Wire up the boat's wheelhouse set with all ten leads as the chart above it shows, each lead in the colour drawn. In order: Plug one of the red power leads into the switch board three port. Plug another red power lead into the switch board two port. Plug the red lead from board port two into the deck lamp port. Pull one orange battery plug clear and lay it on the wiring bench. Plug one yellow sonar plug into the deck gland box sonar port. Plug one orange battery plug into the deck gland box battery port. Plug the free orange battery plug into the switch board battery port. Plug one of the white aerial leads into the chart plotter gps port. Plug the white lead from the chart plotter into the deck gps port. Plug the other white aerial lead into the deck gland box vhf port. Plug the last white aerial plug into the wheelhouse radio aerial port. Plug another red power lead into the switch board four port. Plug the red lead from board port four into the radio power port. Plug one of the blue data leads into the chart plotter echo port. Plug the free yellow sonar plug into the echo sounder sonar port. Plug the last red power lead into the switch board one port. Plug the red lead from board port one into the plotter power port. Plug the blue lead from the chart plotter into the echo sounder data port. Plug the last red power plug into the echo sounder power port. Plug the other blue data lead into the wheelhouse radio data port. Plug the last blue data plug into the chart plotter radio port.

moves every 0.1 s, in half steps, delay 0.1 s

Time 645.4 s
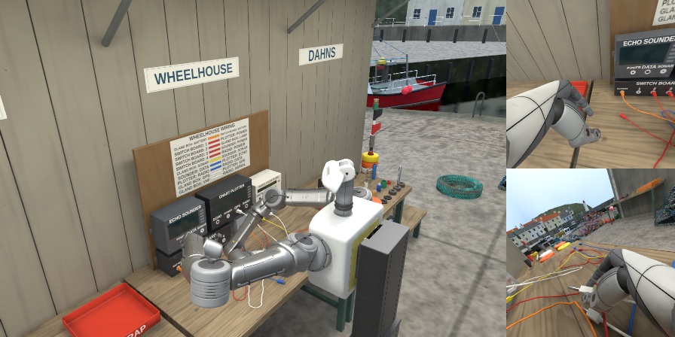C522 R507777637506550586600501493003t516537634i517562635m507549568r489547561e522693626 L438728542512591541596499473016t515472634i516426636m506453580r489457571e470653434

R504496499t501518494
R503476490504500499500t501518494 L502498499
R503450484509498499500t501518494
R502426480513494500500t501518494
R504406480517490499500t501520493i503481492
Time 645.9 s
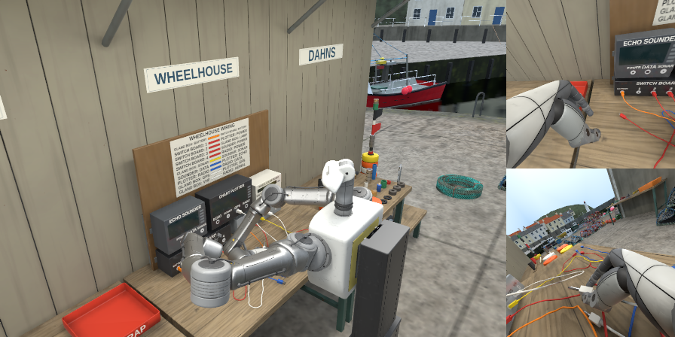C522 R507768634504545589600501495003t516537634i517562635m507549568r489547561e521686624 L438728542512591541596499473016t515472634i516426636m506453580r489457571e470653434

R506388494519480500500t502524491i504477490
R510378509521472500500t502528488i505474487
R511370518524466503500t503532486i506470485
R513368521524464503500t503533485i503469483
R513368521524464505500t504535484i505468483e518370455
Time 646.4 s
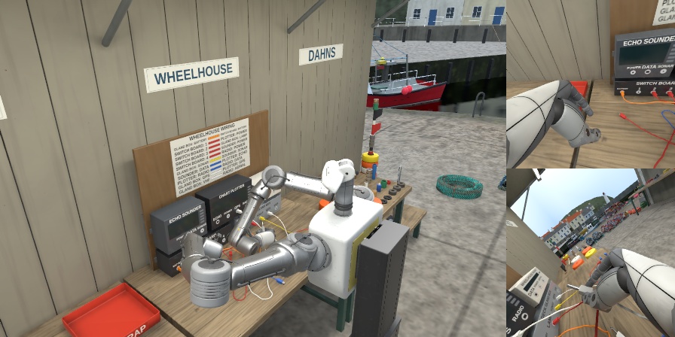C522 R507739636482530594598501519003t516536634i518561635m507549568r489547561e521664622 L438728542512591541596499473016t515472634i516426636m506453580r489457571e470653434

R514368521523466507500t504537482e526366443
R515366519523466507500t504537482i506467482
R512366522522464509500t505538481i507466481
R509368526522464511500t505538481i507465480
R509370526521466513500t505538480i507465479e566392462
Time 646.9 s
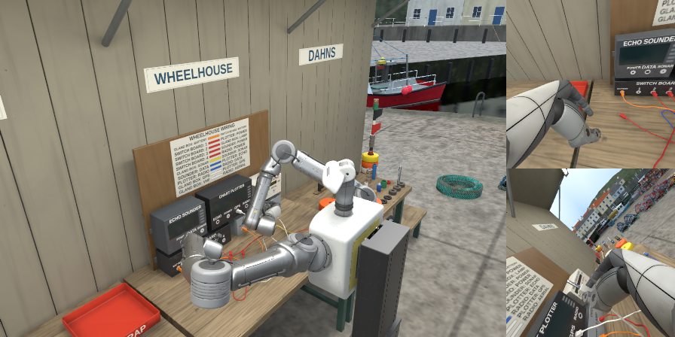C522 R508700642447507584584501554002t516537634i517561635m507549568r489547561e534625612 L438728542512591541596499473016t515472634i516426636m506453580r489457571e470653434

R509370519521472515500t505538480e570392442
R509368511518476516500t505538480e577402448
R508366507518480516500t505538480e583414467
R508366509516480515500t505538481e592424486
R505368510514480515500t505538481e604430503
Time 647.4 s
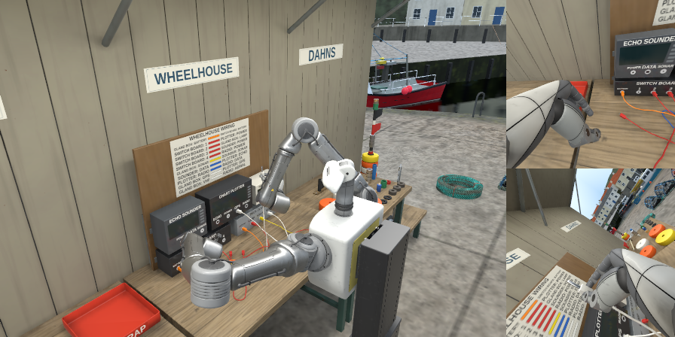C522 R509665645429486569570500572002t516538633i517562635m507549568r489547561e556599602 L438728542512591541596499473016t515472634i516426636m506453580r489457571e470653434

R507366511509480511500t505538481e618434505
R508368509505482506500t505538480e633444530
R507364504503480503500t505538480e644464576
R506364506502480501500t505538480e646492610
R507364511502480501500t504538481e636512611
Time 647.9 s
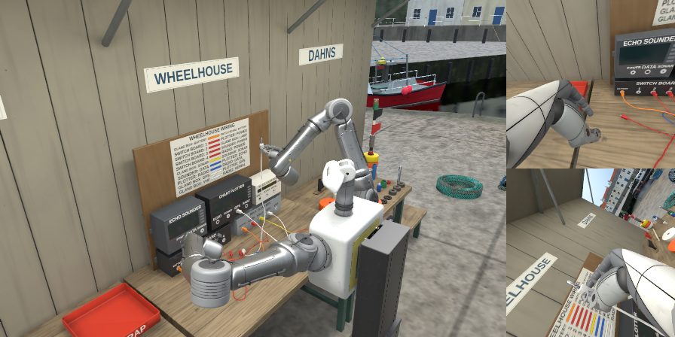C522 R509629646419480555556500583002t516538633i517562635m507549568r489547561e594587616 L438728542512591541596499473016t515472634i516426636m506453580r489457571e470653434

R507374512501484502500t504538481e607522587
R504386507501488502500t504538481e576528572
R502398501t504538480e547524552
R502408499t504538480e529518536
R502412499t504538481e518514524
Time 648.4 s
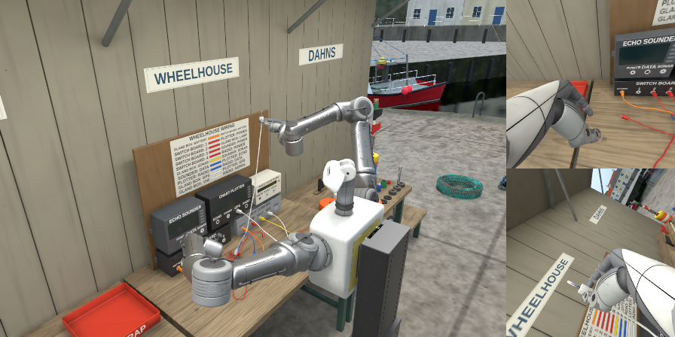C522 R509600647414480548548500587002t516538633i517562635m507549568r489547561e613592632 L438728542512591541596499473016t515472634i516426636m506453580r489457571e470653434

R504416501t504538481e515508513
R506414502t504538481e509508513
R506416500t504538481e503506509
R506428502t504538481e501502504
R504442501t504538481e499500504
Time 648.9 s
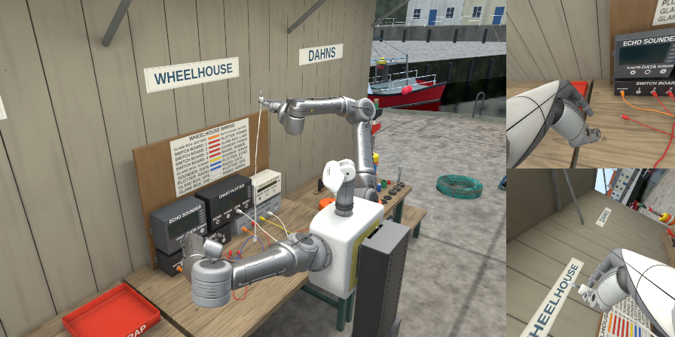C522 R509580647414480548548501587002t516538634i517562635m507549568r489547561e615594634 L438728542512591541596500473016t515472634i516426636m506453580r489457571e470653434

R504466499t504538481e496502505
Rt504538481
Rt504538481
Rt504538481
Rt504538481
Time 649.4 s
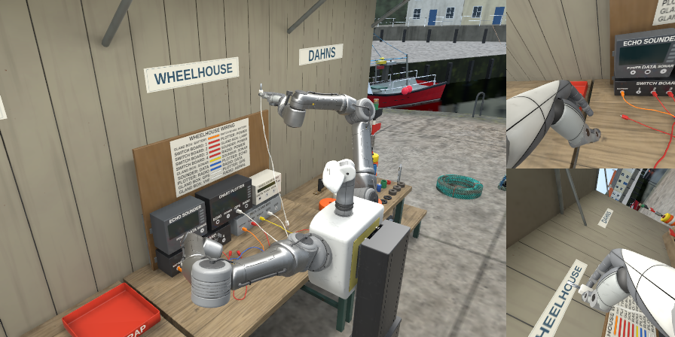C522 R509574647414479547548500588002t516538634i517562635m507549568r489547561e615594635 L438728542512591541596499473016t515472634i516426636m506453580r489457571e470653434

Rt504538481
Rt504538481
Rt504538481
Rt504538481
Rt504538481
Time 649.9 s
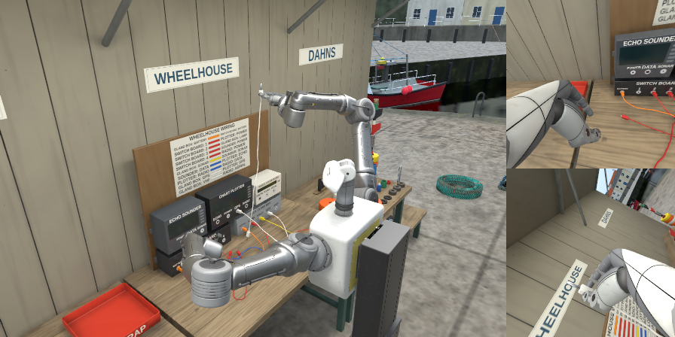C522 R509574647414479547548500588002t516538634i517562635m507549568r489547561e615594635 L438728542512591541596499473016t515472634i516426636m506453580r489457571e470653434

Rt504538481
Rt504538481
Rt504538481
Rt504538481
Rt504538481
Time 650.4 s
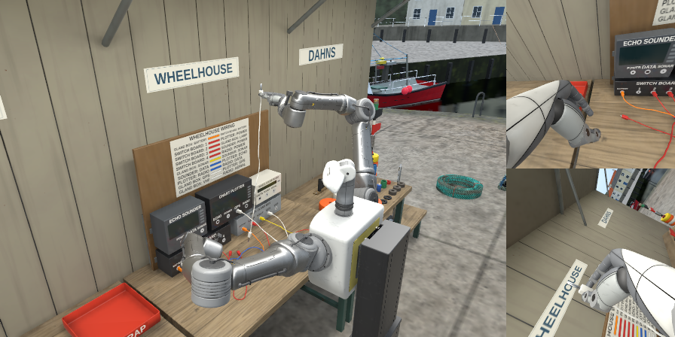C522 R509574647414479547548500588002t516538634i517562635m507549568r489547561e615594635 L438728542512591541596499473016t515472634i516426636m506453580r489457571e470653434

Rt504538481i507464479
Rt504538481
Rt504538481
Rt504538481i507464479
Rt504538481
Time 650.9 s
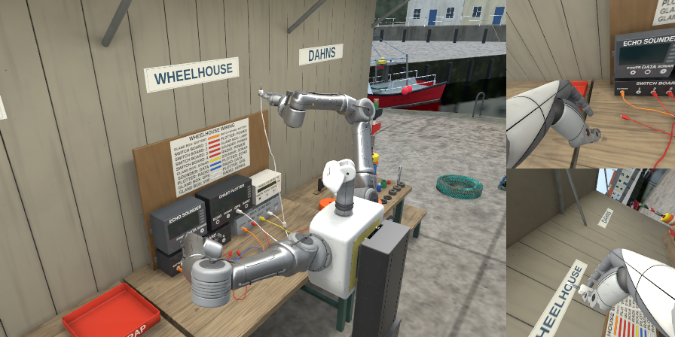C522 R509574647414479547548500588002t516538634i518562635m507549568r489547561e615594635 L438728542512591541596499473016t515472634i516426636m506453580r489457571e470653434

Rt504538481
Rt504538481
Rt504538481
Rt504538481
Rt504538481
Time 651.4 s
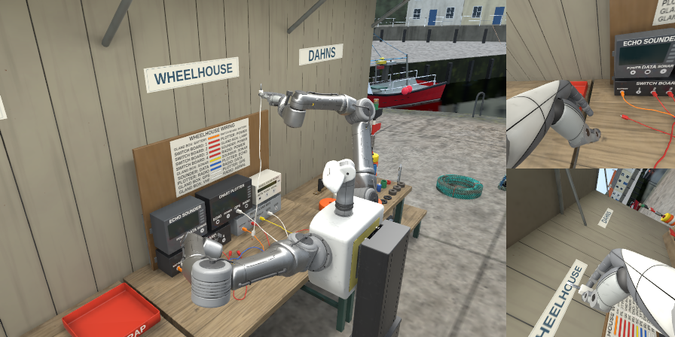C522 R509574647414479547548500588002t516538634i518562635m507549568r489547561e615594635 L438728542512591541596499473016t515472634i516426636m506453580r489457571e470653434

Rt504538481
Rt504538481
Rt504538481
Rt504538481
Rt504538481
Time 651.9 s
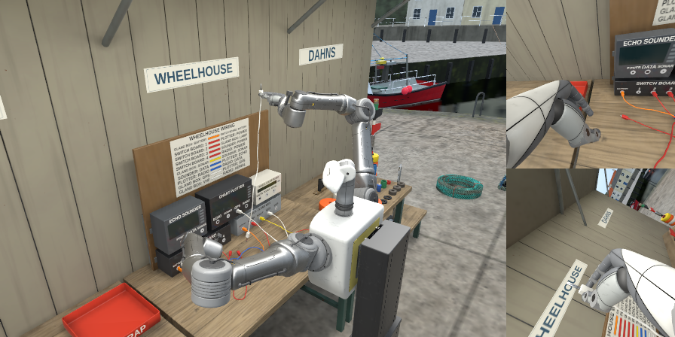C522 R509574647414479547548500588002t516538634i518562635m507549568r489547561e615594635 L438728542512591541596499473016t515472634i516426636m506453580r489457571e470653434

Rt504538481
Rt504538481
Rt504538481
Rt504538481
Rt504538481
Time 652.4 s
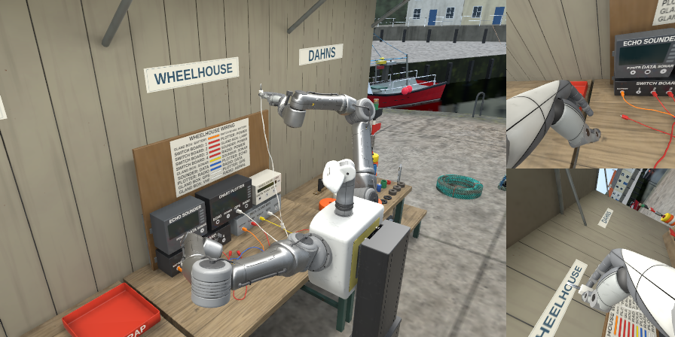C522 R509574647414479547548500588002t516538634i518562635m507549568r489547561e615594635 L438728542512591541596499473016t515472634i516426636m506453580r489457571e470653434

Rt504538481
Rt504538481
Rt504538481
Rt504538481
Rt504538481
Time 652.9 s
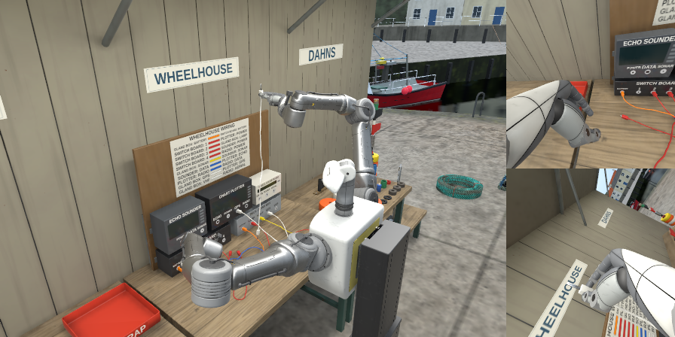C522 R509574647414479547548500588002t516538634i518562635m507549568r489547561e615594635 L438728542512591541596499473016t515472634i516426636m506453580r489457571e470653434

Rt504538481
Rt504538481
Rt504538481
Rt504538481
Rt504538481
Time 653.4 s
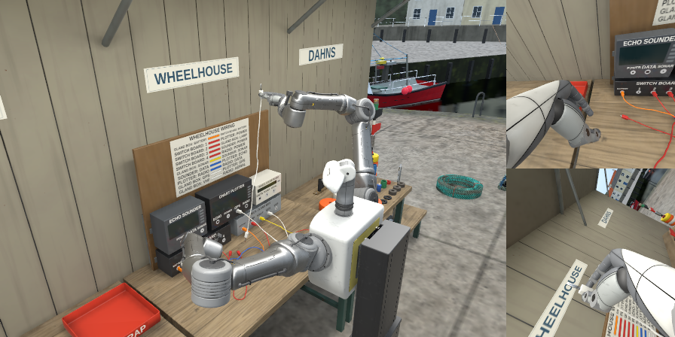C522 R509574647414479547548500588002t516538634i518562635m507549568r489547561e615594635 L438728542512591541596499473016t515472634i516426636m506453580r489457571e470653434

Rt504538481
Rt504538481
Rt504538481
Rt504538481
Rt504538481
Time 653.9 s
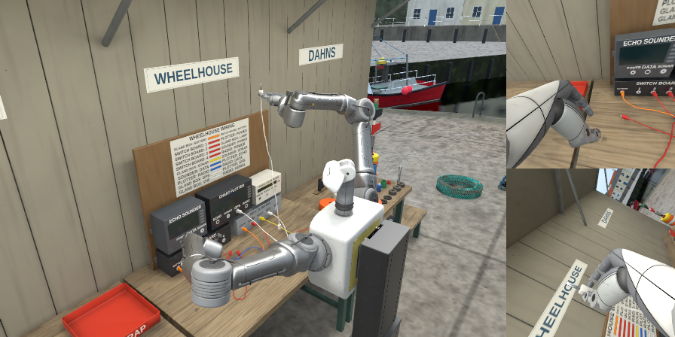C522 R509574647414479547548500588002t516538634i518562635m507549568r489547561e615594635 L438728542512591541596499473016t515472634i516426636m506453580r489457571e470653434

Rt504538481 B498495500
Rt504538481 B495485500
Rt504538481 B492473500
R520498508t504538481 B489462500
Rt504538481 B487453500
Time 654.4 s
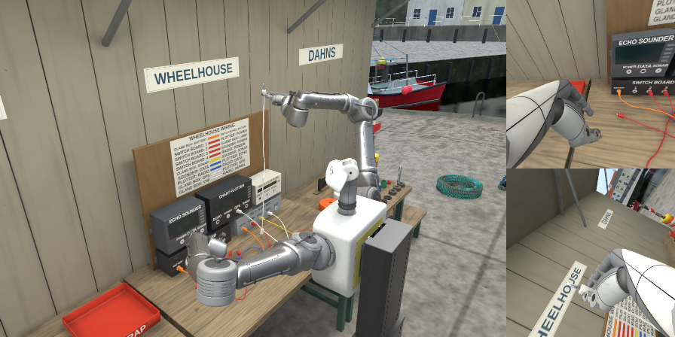C522 R517574652414479547548500588002t516538634i518562635m507549568r489547561e625594641 L446729547512590541596499473016t515472634i516426636m506453580r489457571e479653440

Rt504538481 B484446500
R504498501500498500500t504538481 B483441500
Rt504538481 B481437500
R500498494t504538481 B481435500
Rt504538481 B481435500
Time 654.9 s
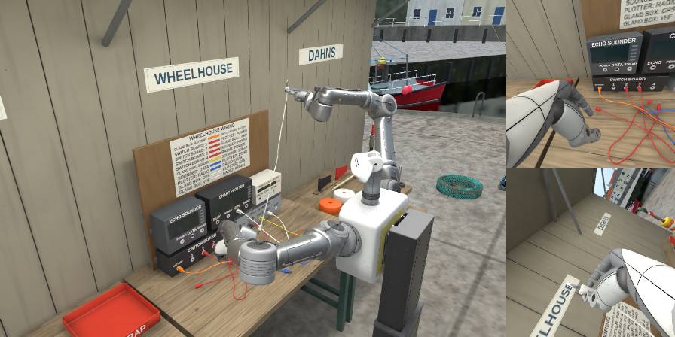C522 R545574670414479547548500588002t516538634i518562635m507549568r489547561e652594658 L474728565512591541596499473016t515472634i516426636m506453580r489457571e507653457

Rt504538481 B482438500
Rt504538481 B483443500
Rt504538481 B485449500
Rt504538481 B488457500
Rt504538481 B490467500
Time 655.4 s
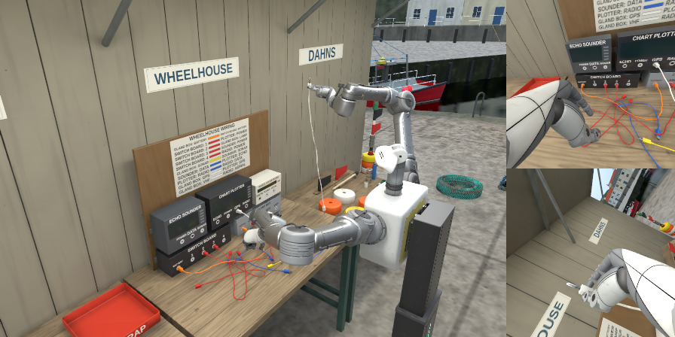C522 R572574687414479547548501588002t516538634i518562635m507549568r489547561e677594675 L501728582511591540596500474016t515472634i516426636m506453580r489457571e532653474

Rt504538481 B493478500
Rt504538481 B497489500
Rt504538481
Rt504538481
Rt504538481
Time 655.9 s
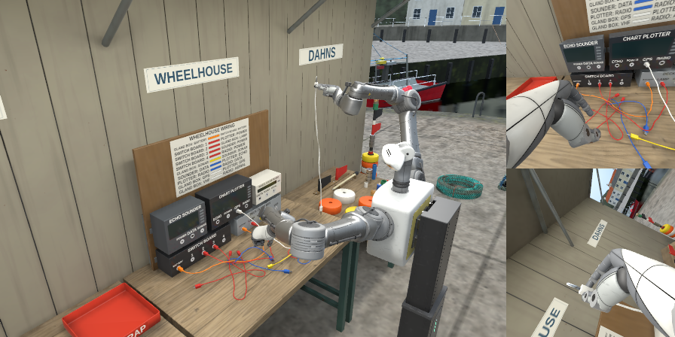C522 R576574690414479547548500588002t516538634i518562635m507549568r489547561e682594678 L505728585512591541596499474016t515472634i516426636m506453580r489457571e537653477

Rt504538481
Rt504538481
Rt504538481
Rt504538481
Rt504538481
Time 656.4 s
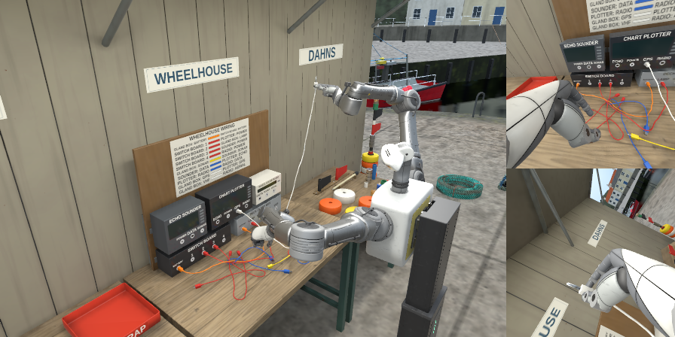C522 R577574690414479547548500588002t516538634i518562635m507549568r489547561e683594678 L505728585512591541596500473016t515472634i516426636m506453580r489457571e537653477

Rt504538481
Rt504538481
Rt504538481
R508498515t504538481
R507498538500504500500t504538481
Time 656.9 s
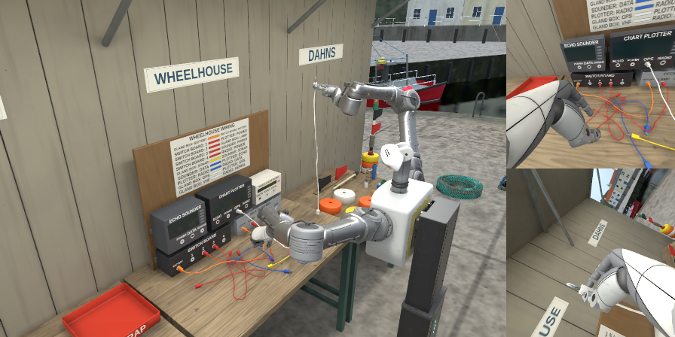C522 R576574691414479547548500588002t516538634i518562635m507549568r489547561e683594678 L505728585512591541596499474016t515472634i516426636m506453580r489457571e537653477

R506500562500506500500t504538481
R505500581500508500500t504538481
R505498592500508500500t504538481
R507498594500508500500t504538481
R509498595499508502500t504538481
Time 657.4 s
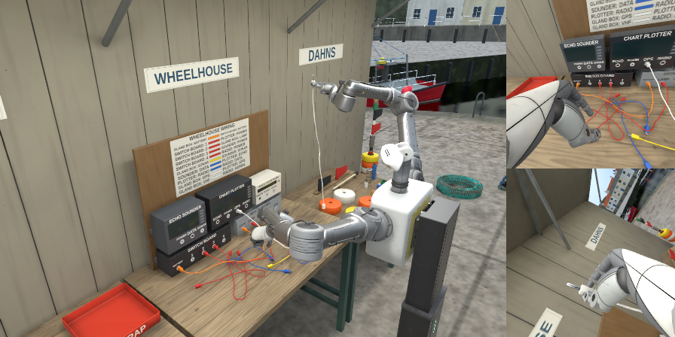C522 R576574712417480552553500585002t516538634i518562635m507549568r489547561e684599686 L505728585512591541596499473016t515472634i516426636m506453580r489457571e537653477

R509498593501508502500t504538481e500516521
R507498592502508501500t504538481
R507498592500508500500t504538481
R507500594500510500500t504538481
R507500594500510500500t504538481
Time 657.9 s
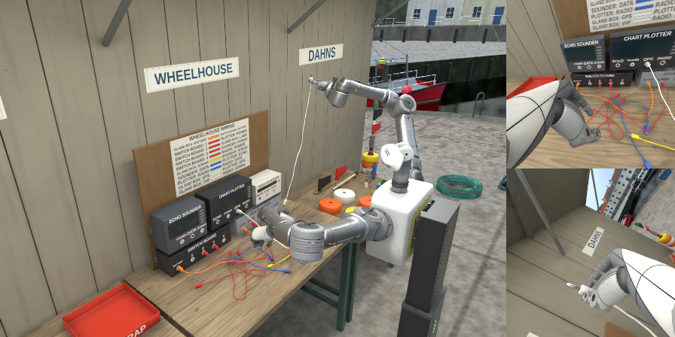C522 R577574737421479558560500580002t516538634i518562635m507549568r489547561e683604691 L505728585512591541596500474016t515472634i516426636m506453580r489457571e537653477

R507500592499508502500t504538481
R507498592499508502500t504538481
R508498584502508501500t504538481
R506498569502508501500t504538481
R505514545t504538481
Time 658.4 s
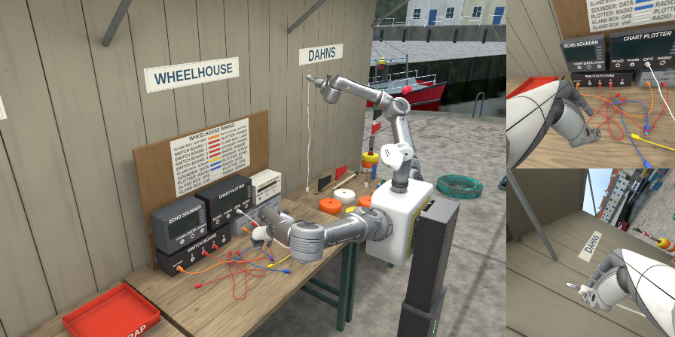C522 R578574760426479564565500576002t516538634i518562635m507549568r489547561e679608696 L505728585512591541596500474016t515472634i516426636m506453580r489457571e537653477

R504542520t504538481e499510510
R505574504t504538481e509514513
R505596497t504538481
R504612499t504538481
R504614499498500499500t504538481
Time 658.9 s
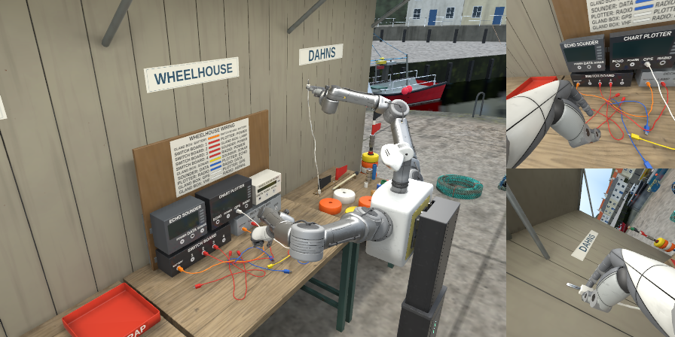C522 R578591763427479564566500575002t516538634i518562635m507549568r489547561e681611699 L505728585512591541596500473016t515472634i516426636m506453580r489457571e537653477

R519612487495500494500t504538481
R540604466489500488500t504538481e533514510
R560598447484500483500t504538481e549510503
R573594439481500480500t504538481e560514502
R579594441479500479500t504538481e562520502
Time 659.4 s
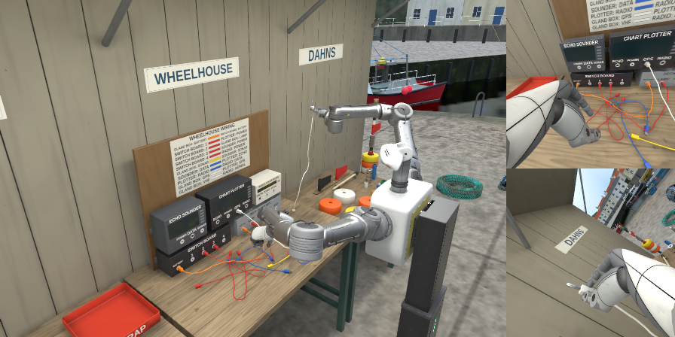C522 R589623753425493566566500575002t516538634i518562635m507549568r489547561e693618704 L505728585512591541596499473016t515472634i516426636m506453580r489457571e537653477

R578596444480500477500t504538481e560522502
R573598445480500477500t504538481e554524502
R568600441480500477500t504538481e544522501
R561604437481500480500t504538481e529518502
R552606434483500480500t504538481e507512504
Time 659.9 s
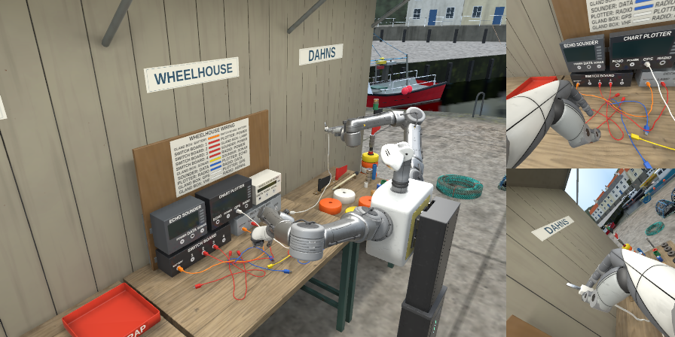C522 R607651738426518565566500575002t516538634i518562635m507549568r489547561e706624704 L505728585512591541596499473016t515472634i516426636m506453580r489457571e537653477

R538608432483502480500t504538481e479500508
R522612429481502480500t504538481e445486510
R503612428481500480500t503538481e410478512
R488612429483500480500t503538481e379480513
R471612437483500480500t503538481e352492513
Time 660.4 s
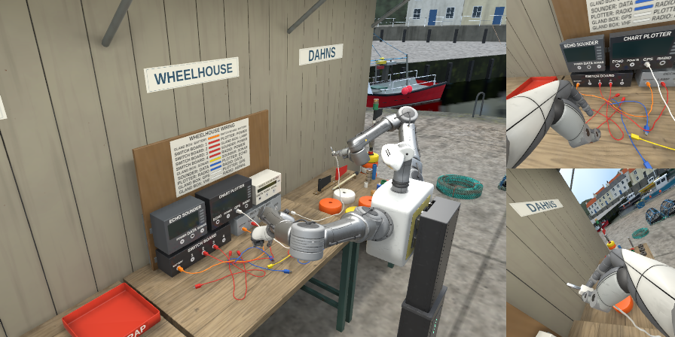C522 R611681720431539561566500575002t516537634i518562635m507549568r489547561e689621707 L505728585512591541596500474016t515472634i516426636m506453580r489457571e537653477

R453612448481500480500t503538481e336500502
R441614467481500480500t503538481e340510495
R434614490483500480500t503538481e366532501
R432610511482500482500t503538481e398554511
R434610526482498482500t503538481e422564516
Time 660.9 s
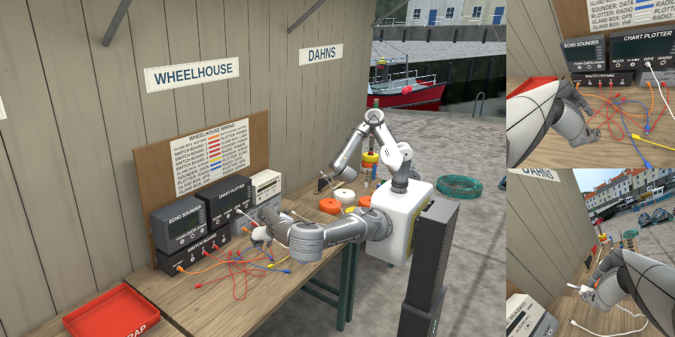C522 R597709713439557555567499575002t516537634i518562635m507549568r489547561e657624707 L505729585512591541596499474016t515472634i516426636m506453580r489457571e537653477

R434610536482498482500t503538481e440578524
R437610543482498482500t503538481
R437610548486498485500t503538481
R437610548489498488500t503538481
R439610548490498491500t503538481
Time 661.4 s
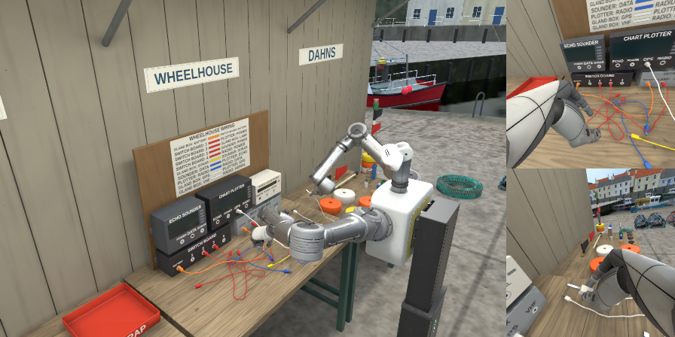C522 R578743724450574545566500575002t516537634i518562635m507549568r489547561e636648712 L505728585512591541596500474016t515472634i516426636m506453580r489457571e537653477

R441610551t503538481
R442608551496500499500t503538481
R445604550498500499500t503538481
R447588549t503538481
R450564545t503538481
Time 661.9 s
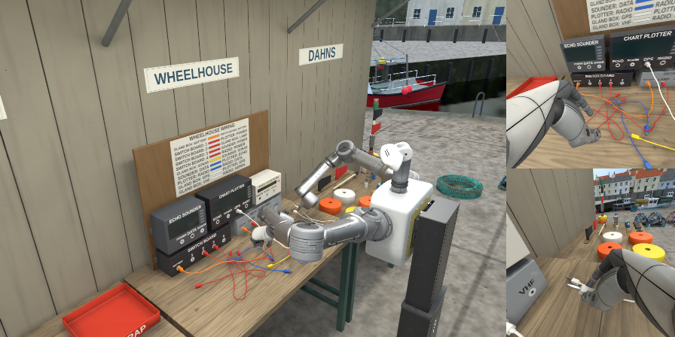C522 R564769735453577543567500574002t516537634i518562635m507549568r489547561e626668712 L505728585512591541596500474016t515472634i516426636m506453580r489457571e537653477

R459542540t503538481
R467526534t503538481
R478514525t503538481
R492504512t503538481
Rt503538481
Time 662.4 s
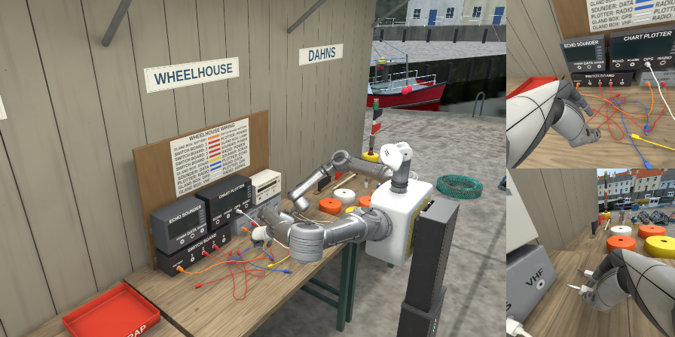C522 R554780743452577543566500575002t516537634i518562635m507549568r489547561e620682709 L505728585512591541596499474016t515472634i516426636m506453580r489457571e537653477

Rt503538481
Rt503538481
Rt503538481
Rt503538481
R501496502t503538481
R501496504t503538481
Rt503538481
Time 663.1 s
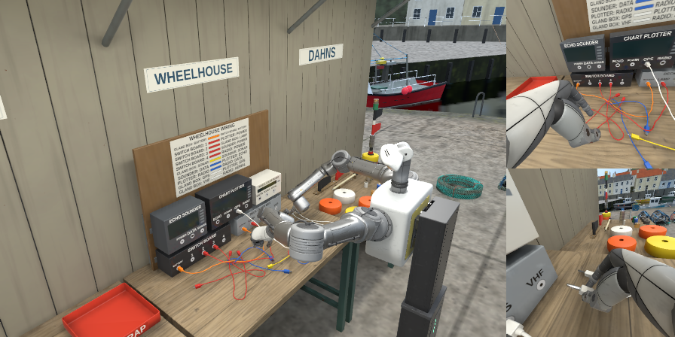C522 R554779744452577543566500575002t516537634i518562635m507549568r489547561e620681709 L505728585512591541596499473016t515472634i516426636m506453580r489457571e537653477

Rt503538481
Rt503538481
Rt503538481
Rt503538481
R502504499t502532485i506469483r500500499
R502514501500498500500t501526489i505474488
R504522501t501522491i504478490
R504522499t500520493i503481492e492520493
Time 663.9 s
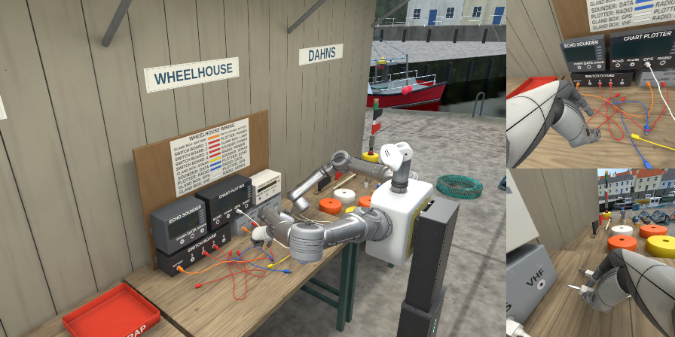C522 R554781744452577542566500575002t516537634i517562635m507549568r489547560e620684709 L505728585512591541596499474016t515472634i516426636m506453580r489457571e537653477

R507520498t500518494i503483493e492518493
R507518498t500517495i503484494e494514494
R506516495t500516495i503486495
R506516495t499513496i502489496
R505512497t499508498i501494498
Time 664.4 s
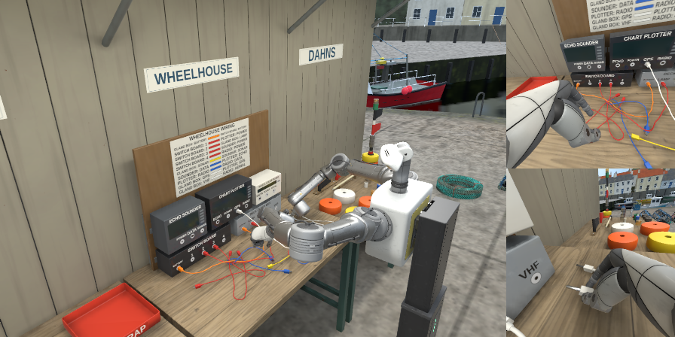C522 R554786743452577542566500575003t516536634i518562635m507549568r489547560e619687707 L505728585512591541596499474016t515472634i516426636m506453580r489457571e537653477

R504506499t498507498i500495498r500500501
Rt499508498i501493498
Rt499510497i501491497
Rt499511497i501490497
Rt499512496i501488496
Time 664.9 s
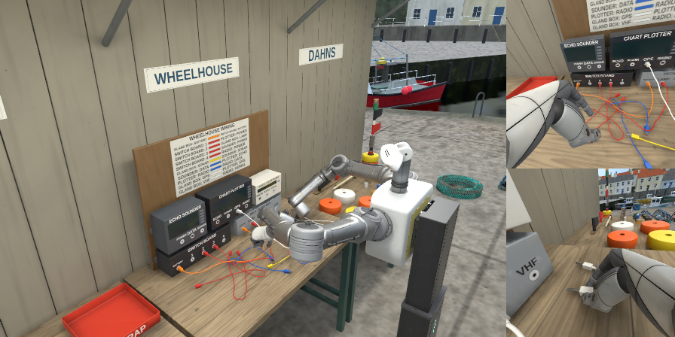C522 R555788743452577542566500575003t516536634i518563635m507549568r489547561e619687707 L505728585512591541596499473016t515472634i516426636m506453580r489457571e537653477

Rt500514495i502487495
Rt501522492i504479491m500500501
Rt503535484i507467483
R504498501t504538481i506464479
R504492501t504539480
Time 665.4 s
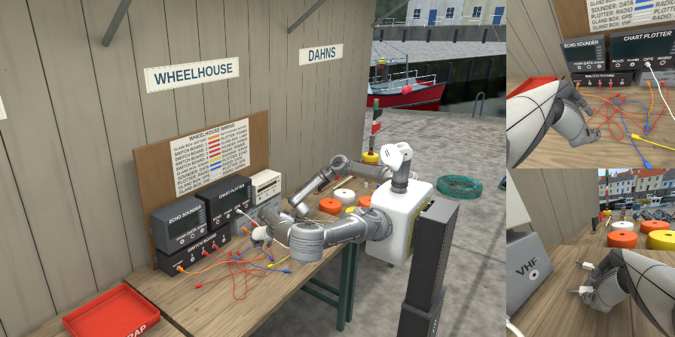C522 R555788743452577542566500575002t516537634i518562635m507549569r489547561e619687707 L505728585512591541596499473016t515472634i516426636m506453580r489457571e537653477

R502480501t503533485i506469484m500500499r500500499
R502466501t501525490i504476489m500501498r500501498
R502458499t500518494i503483494
R504456499t500518494i503483493m500500499
R504464501t500518494r500500501
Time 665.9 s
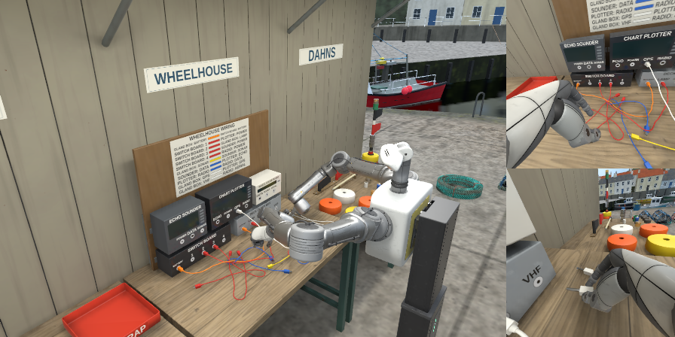C522 R555780743452577542566500575003t516537634i518562635m507550567r489547559e620681709 L505728585512591541596499473016t515472634i516426636m506453580r489457571e537653477

R502480501t500518494
Rt501519493m500500501r500499501
Rt501519493
Rt501519493
R498492501t501519493
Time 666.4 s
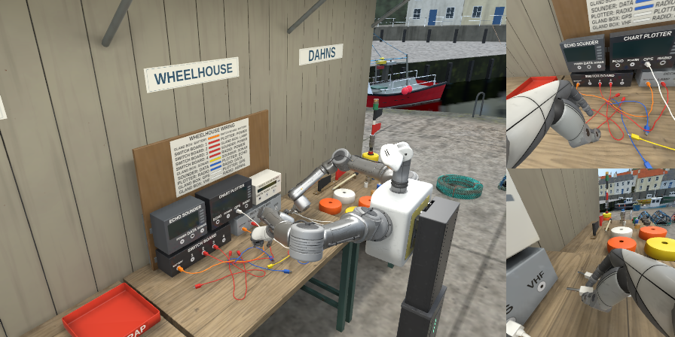C522 R555777743452577542566500575003t516537634i518562635m507549568r489547560e621679709 L505728585512591541596499473016t515472634i516426636m506453580r489457571e537653477

R486482506t501519493
R471484514t501519493
R461504519t501519493
R464522522t501521492i502481492
R472524523t502525491i504477490
